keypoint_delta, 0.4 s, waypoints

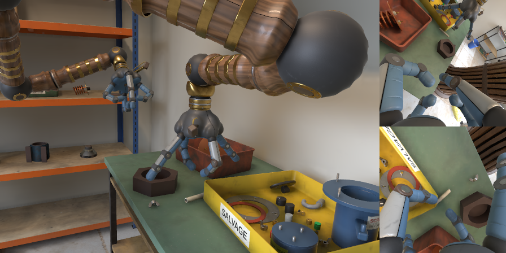R 32 307 786, 0 100 -1, -57 1 82, 34, tips 0 -30 164, 146 0 158, 0 23 163, -146 0 157. L -214 182 1138, 35 65 -68, 29 -76 -58, 14, tips 0 0 178, 34 0 132, 0 -34 132, -34 0 132. Base. Camera 401, 1 22 98, 100 -4 0

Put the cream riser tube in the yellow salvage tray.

R484506507496501508505500494t500507499i500500500m500499500r500500500 L500500500499503503501496497t500499500i500500500m500500500r500500500 B500500500
